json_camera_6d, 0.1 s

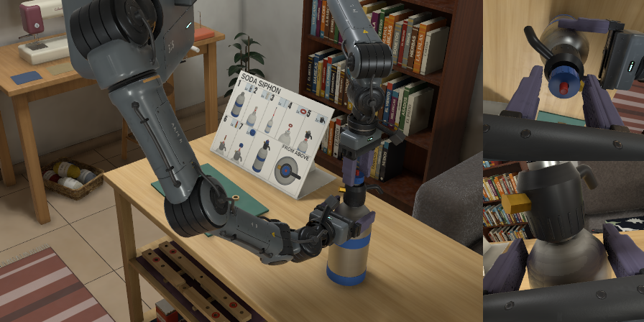R 274 120 1498, 67 -32 67, 74 34 -57, 90. L 273 34 1449, 0 86 51, -74 34 -58, 49. Base. Camera 1847, 0 -86 -51
{"right": {"position": [0.274, 0.120, 1.498], "rotation": [0.048, -0.884, -0.465, 0.745, 0.342, -0.573], "gripper": 0.090}, "left": {"position": [0.273, 0.034, 1.449], "rotation": [0.668, 0.379, -0.640, -0.744, 0.339, -0.576], "gripper": 0.049}, "base": [0.000, 0.000, 0.000]}

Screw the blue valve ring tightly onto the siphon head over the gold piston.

{"right": {"position": [0.273, 0.121, 1.498], "rotation": [0.049, -0.886, -0.462, 0.744, 0.341, -0.574], "gripper": 0.081}, "left": {"position": [0.273, 0.034, 1.448], "rotation": [0.939, 0.176, -0.297, -0.345, 0.476, -0.809], "gripper": 0.049}, "base": [0.000, 0.000, 0.000]}
